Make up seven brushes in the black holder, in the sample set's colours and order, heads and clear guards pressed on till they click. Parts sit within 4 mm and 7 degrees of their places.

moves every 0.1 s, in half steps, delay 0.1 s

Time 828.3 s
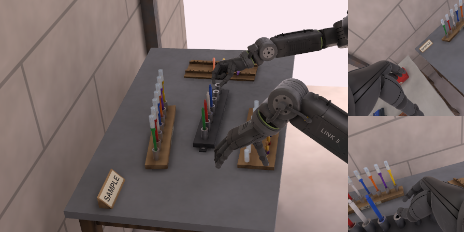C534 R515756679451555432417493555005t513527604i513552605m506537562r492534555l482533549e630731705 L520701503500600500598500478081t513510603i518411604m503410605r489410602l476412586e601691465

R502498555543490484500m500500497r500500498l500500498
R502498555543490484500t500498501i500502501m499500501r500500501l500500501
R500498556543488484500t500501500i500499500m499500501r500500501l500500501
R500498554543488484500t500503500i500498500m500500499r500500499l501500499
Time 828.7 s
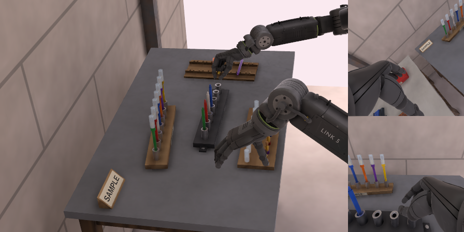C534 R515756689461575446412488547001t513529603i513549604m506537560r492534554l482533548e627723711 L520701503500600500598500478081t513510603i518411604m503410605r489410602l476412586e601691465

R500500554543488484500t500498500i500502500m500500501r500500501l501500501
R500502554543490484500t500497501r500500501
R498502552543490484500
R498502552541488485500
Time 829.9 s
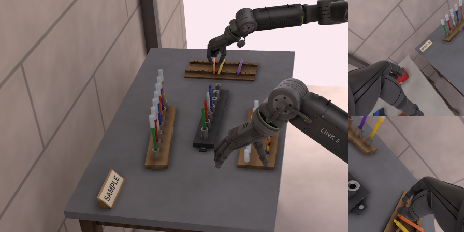C534 R515758719492599513402490517005t513526605i513552605m505537562r492534556l483533550e616715714 L520701503500600500598500478081t513510603i518411604m503410605r489410602l476412586e601691465

R498512552543488484500
R498516552543490484500
R498522554538490486500
R497530557528494490500
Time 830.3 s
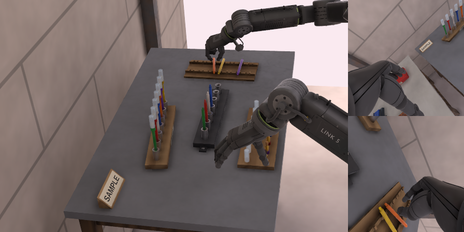C534 R514760729500593538400496508005t513526605i513552605m505537562r492534556l483533550e612716713 L520701503500600500598500478081t513510603i518411604m503410605r489410602l476412586e601691465

R498530548517496495500
R500520531
hold
hold
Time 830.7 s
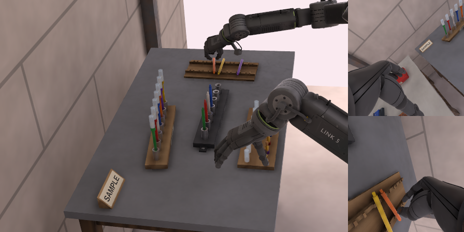C534 R514765738502587549400500505005t513526605i513552605m505537562r492534556l483533550e610717712 L520701503500600500598500478081t513510603i518411604m503410605r489410602l476412586e601691465

hold
R501522498
R501544498500498500500
R501554498
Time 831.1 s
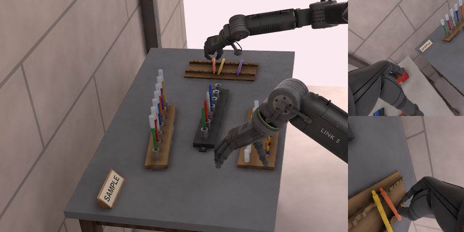C534 R514766739502587550400500505005t513526605i513552605m505537562r492534556l483533550e610717712 L520701503500600500598500478081t513510603i518411604m503410605r489410602l476412586e601691465

R499548498
R500530500
hold
hold
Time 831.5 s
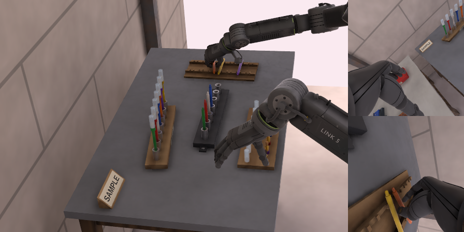C534 R514774738502587550400500504005t513526605i513552605m505537562r492534556l483533550e609721710 L520701503500600500598500478081t513510603i518411604m503410605r489410602l476412586e601691465

Rt500504500i500499501
Rt500506500i500497501
Rt500506500i500496500
Rt500506500i500493500
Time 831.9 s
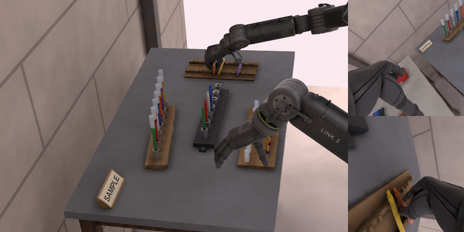C534 R514774738502587550400500504002t513529605i513551606m505537562r492534556l483533550e609721710 L520701503500600500598500478081t513510603i518411604m503410605r489410602l476412586e601691465

Rt500500499
Rt500506498i501494498m500500499r500500499l500500499
R502498499t501508497i502493496m500500497r500500497l500500498
R502480499t501510497i501493497
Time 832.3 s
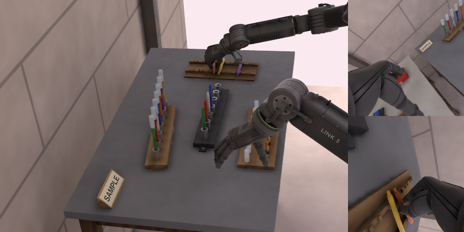C534 R514774738502587550400500504000t512530605i513548607m505537562r492534556l483533550e609721710 L520701503500600500598500478081t513510603i518411604m503410605r489410602l476412586e601691465

R503458497496500501500t501511497i501492497m500500497l500500498
R503436489484502502500t500509498m500500497r500500498l500500498e507466519
R501428475471502501500r500500498
R499432465461502502500
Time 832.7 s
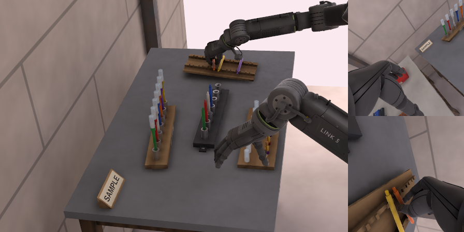C534 R514768738502588547400500504000t513532605i513549606m505537559r492534553l482533548e610718711 L520701503500600500598500478081t513510603i518411604m503410605r489410602l476412586e601691465

R499442457455502504500m500500498r500501498l500501498
R499452451453502504500
R498458447454502506500
R498462445453504504500
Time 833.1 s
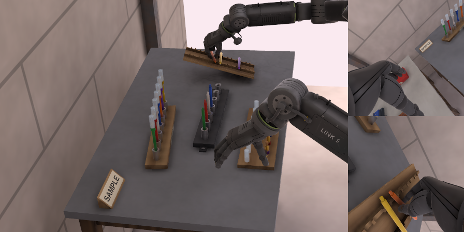C534 R514758730500597524400499506000t512531605i513548606m505537556r492534550l482534546e611713714 L520701503500600500598500478081t513510603i518411604m503410605r489410602l476412586e602691465

R500466444453504504500
R499470442452502505500
R499474442452502505500
R498476440453502504500
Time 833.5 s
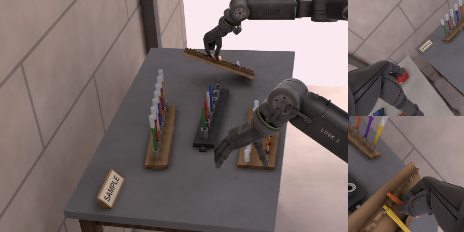C534 R513752720498600497400498508000t512531605i513548606m505537556r492535550l482534545e611713714 L520701503500600500598500478081t513510603i518411604m503410605r489410602l476412586e602691465

R498478440453504504500t502510497i501493498
R500482438453502504500
R498482438454502506500
R500488438454502506500i501495498
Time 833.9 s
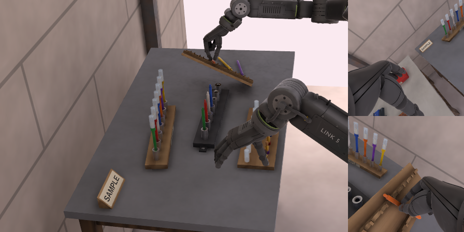C534 R512748708495595469401498510000t512535604i514545605m505537556r492535550l482534545e612714713 L520701503500600500598500478081t513510603i518411604m503410605r489410602l476412586e602691465

R498488438453504504500
R500490438453504504500i501495499
R499492436453502504500
R499494436452502505500e505526488
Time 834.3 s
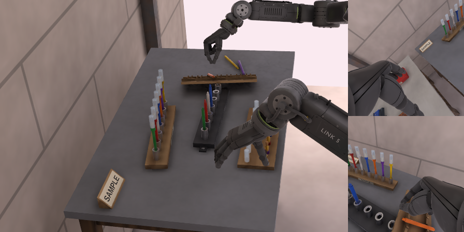C534 R512745697491583445401498513000t513536604i514545605m505537556r492535550l482534545e612718712 L520701503500600500598500478081t513510603i518411604m503410605r489410602l476412586e602691465

R499496434452502505500
R497498435454502506500t500504499i500496499
R499502442462502504500m500500501
R500502463476502502500l500500501
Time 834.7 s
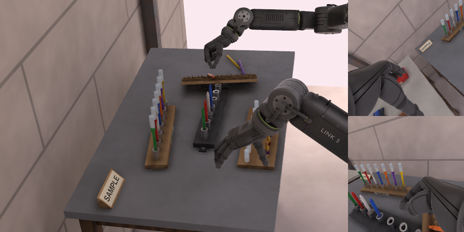C534 R511744684488564424401499514000t513536604i514544605m505537556r492535550l482534545e613723710 L520701503500600500598500478081t513510603i518411604m503410605r489410602l476412586e602691465

hold
Rr500500501
hold
hold
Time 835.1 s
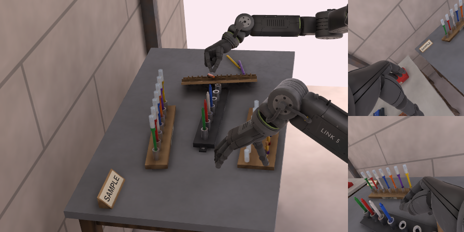C534 R511744679487555418401500515000t512535604i514544606m505537557r492535551l482534546e614726708 L520701503500600500598500478081t513510603i518411604m503410605r489410602l476412586e602691465

R510506516506500500500t501502499i501498499m500500501
R522512537515498500500t501496500i500504500m500500503r500500502l500499502
R531514552527496499500t500490500i499509500m500500505r499500503l500499503
R533516555537496498500t500490500i498509500l500499503
R531514554543494499500i499507500m500500502r500500502
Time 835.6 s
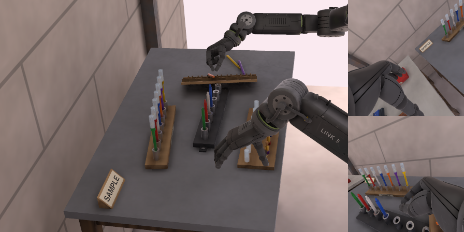C534 R514745684488561422401499514000t513532604i514547605m505537560r492534553l482533548e616724709 L520701503500600500598500478081t513510603i518411604m503410605r489410602l476412586e602691465

R531514552545494498500m500500501
R530514550547494498500r500500501
R530516550547494498500
R530518550547494498500r500499501
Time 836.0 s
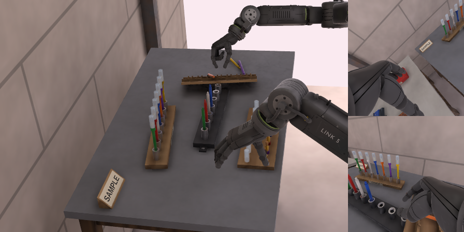C534 R519748694491580440401496510008t512525604i513554605m505537562r492534554l482533550e620718713 L520701503500600500598500478081t513510603i518411604m503410605r489410602l476412586e602691465

R530518550545494498500
R532518549545494498500
R531518547547494498500
R531520547547494498500
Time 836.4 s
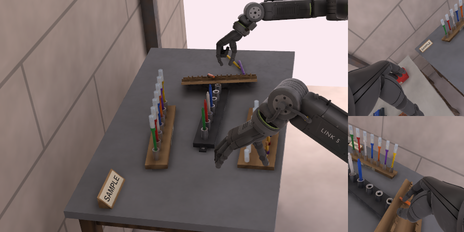C534 R524752704493593464400495506008t513524604i513554605m505537562r492534555l482533550e624712716 L520701503500600500598500478081t513510603i518411604m503410605r489410602l476412586e602691465

R529518548547494498500
R529520548545494498500
R531522547545494498500
R531522546545494498500
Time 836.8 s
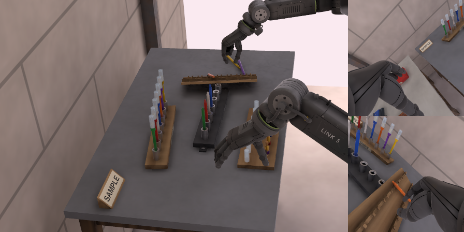C534 R529755713495600491400495501008t513524604i513554605m505537562r492534555l482533550e629707718 L520701503500600500598500478081t513510603i518411604m503410605r489410602l476412586e602691465

R531524546547494498500
R529524546547494498500
R529528548547494498500
R529528548545494498500
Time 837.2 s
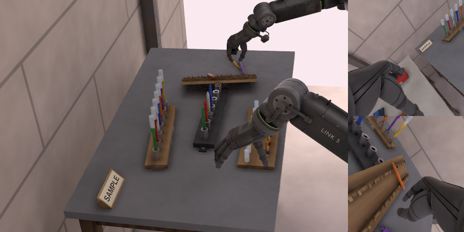C534 R534759722496598519400497496008t513524604i513554605m505537562r492534555l482533550e632703719 L520701503500600500598500478081t513510603i518411604m503410605r489410602l476412586e602691465

R529530548545494498500
R529536548539496500500
R529546548529498499500
R524538535516498500500
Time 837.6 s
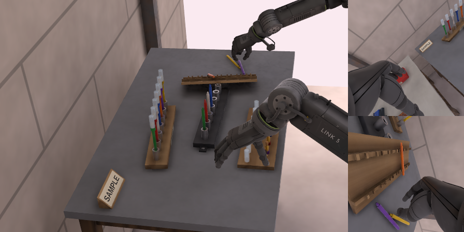C534 R539764732496590544400499492008t513524604i513554605m505537562r492534555l482533550e635701719 L520701503500600500598500478081t513510603i518411604m503410605r489410602l476412586e602691465

R514524521
hold
hold
hold
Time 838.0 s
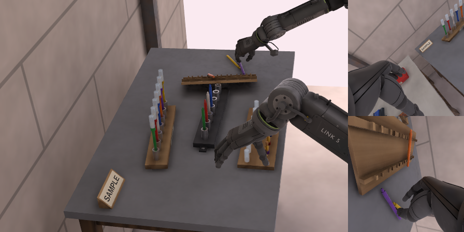C534 R542769737495587550400500491008t513524604i513554605m505537562r492534555l482533550e636702719 L520701503500600500598500478081t513510603i518411604m503410605r489410602l476412586e602691465

R496524499
R494544500
R494554500
R496548499500498500500
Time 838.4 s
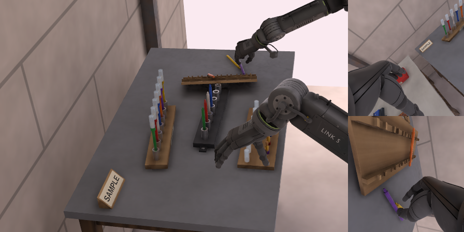C534 R541772736496587550400500491008t513524604i513554605m505537562r492534555l482533550e635705718 L520701503500600500598500478081t513510603i518411604m503410605r489410602l476412586e602691465

R499532498
hold
R502506499
Rt500502500i500497500
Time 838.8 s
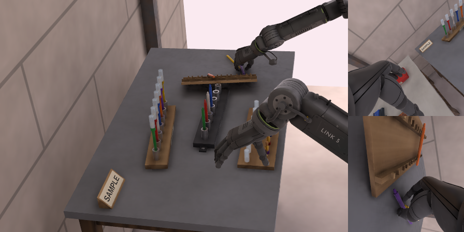C534 R541778736495587550400500491008t512524604i513554605m505537562r492534555l482533550e634710717 L520701503500600500598500478081t513510603i518411604m503410605r489410602l476412586e602691465

Rt500505500i500495500
hold
Rt500504500i501494500
Rt500504500i501493499
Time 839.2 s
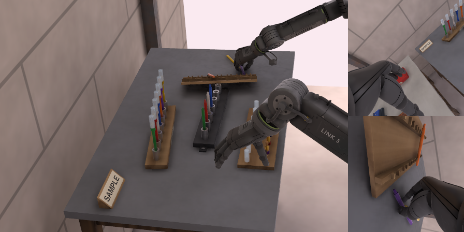C534 R541778736495587550400500490003t512528604i513552606m505537562r492534555l482533550e634710717 L520701502500600500598500478081t513510603i518411604m503410605r489410602l476412586e602691465

Rt500504500i501492499
Rt500504500i501492499
Rt500501500i500496499
Rt501505498i502492497m500500498r500500498l501500499
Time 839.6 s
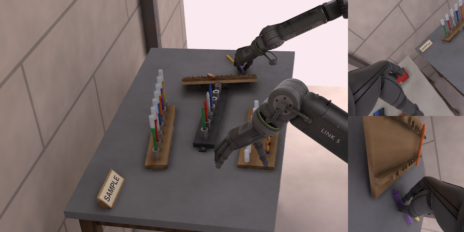C534 R541778736495586550400500490000t512531605i513548607m505537562r492534555l482533550e634710717 L520701502500600500598500478081t513510603i518411604m503410605r489410602l476412586e602691465

Rt501506498m500500497l501500498
R502500501t501508497i502491497r500500497
R502482501t501507498m500500497l500500498
R502456501496502501500r500500498l500500498
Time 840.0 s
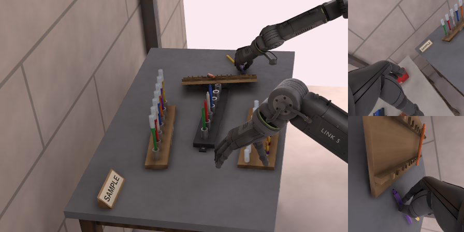C534 R541778736495587550400500491000t513532604i514548606m505537559r492533553l482533548e634710717 L520701503500600500598500478081t513510603i518411604m503410605r489410602l476412586e602691465

R498432499484504502500t500505499i500493498m500500497r500501498
R496420493470508504500t501505499m500500499l500501499
R492422486460510507500t501506498i500494498
R488428480455512508500
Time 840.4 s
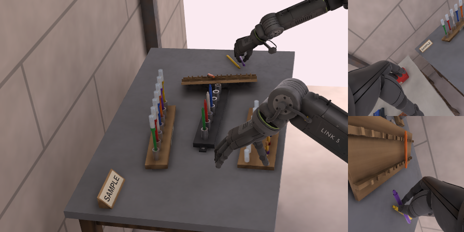C534 R540766736495591540400498494000t513531605i513547606m505537557r492534551l482533546e635702719 L520701503500600500598500478081t513510603i518411604m503410605r489410602l476412586e601691465

R485434475453512509500
R482440470453512509500
R479448462455512508500
R476452459455512508500
